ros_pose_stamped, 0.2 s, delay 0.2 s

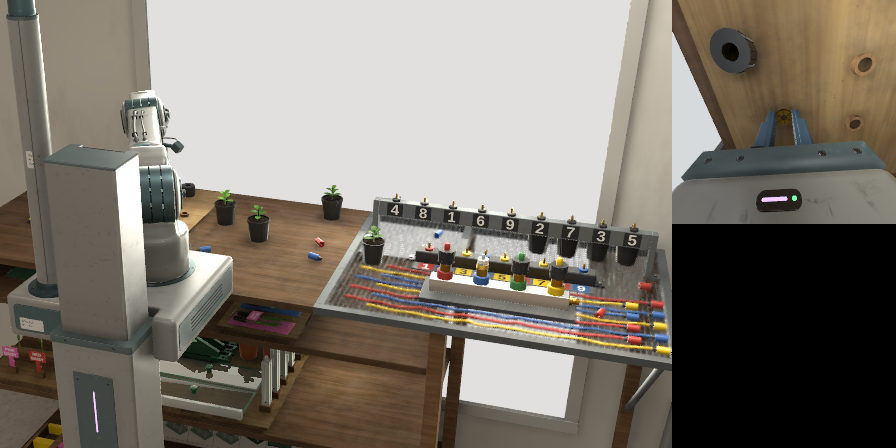R 704 317 23, 0 -1 -100, -100 3 0, 22. Base. Camera -1423 -758 962, 89 23 -40, 26 -97 3
pose: {position: {x: 0.7035, y: 0.3171, z: 0.0228}, orientation: {x: 0.695, y: -0.719, z: 0.003, w: 0.005}}
gripper: {position: 0.0224}
base: {forward: 0.0000, left: 0.0000, turn_left: 0.000}

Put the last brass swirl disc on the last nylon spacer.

pose: {position: {x: 0.7033, y: 0.3120, z: 0.0885}, orientation: {x: 0.708, y: -0.706, z: 0.004, w: 0.005}}
gripper: {position: 0.0165}
